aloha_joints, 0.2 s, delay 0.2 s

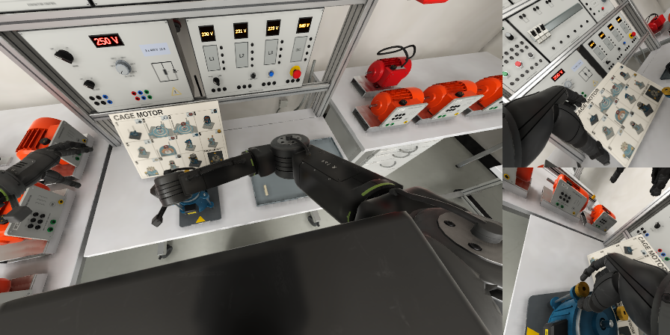R joints 59 -4 -94 95 29 -68 56, 357 216 182, -1 0 -100, 64 76 0, 15, tips 4 21 105, 20 59 105, 6 38 56, -9 34 50, -18 34 45. L joints -27 51 39 123 84 -54 -22, 429 382 337, 38 -18 -91, -82 38 -42, 81, tips 13 10 103, 18 -89 104, 3 -90 105, -11 -90 102, -24 -88 86. Torso joints 797. Base. Camera 118 -11 721, 49 -10 -86, -20 -98 0
[-0.464, 0.896, 0.684, 2.147, 1.464, -0.941, -0.381, 1.00, 0.013, 0.010, 0.103, 0.018, -0.089, 0.104, 0.003, -0.090, 0.105, -0.011, -0.090, 0.102, -0.024, -0.088, 0.086, 1.031, -0.070, -1.645, 1.659, 0.514, -1.186, 0.976, 0.19, 0.004, 0.021, 0.105, 0.020, 0.059, 0.105, 0.006, 0.038, 0.056, -0.009, 0.034, 0.050, -0.018, 0.034, 0.045, 0.797, 0.000, 0.000, 0.000]

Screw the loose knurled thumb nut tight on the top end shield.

[-0.464, 0.897, 0.684, 2.147, 1.464, -0.941, -0.380, 1.00, 0.013, 0.010, 0.103, 0.018, -0.089, 0.104, 0.003, -0.089, 0.105, -0.011, -0.090, 0.102, -0.024, -0.088, 0.086, 1.031, -0.070, -1.645, 1.660, 0.514, -1.186, 0.976, 0.00, 0.004, 0.036, 0.105, 0.021, 0.044, 0.103, 0.006, 0.038, 0.057, -0.009, 0.034, 0.051, -0.018, 0.033, 0.046, 0.797, 0.000, 0.000, 0.000]
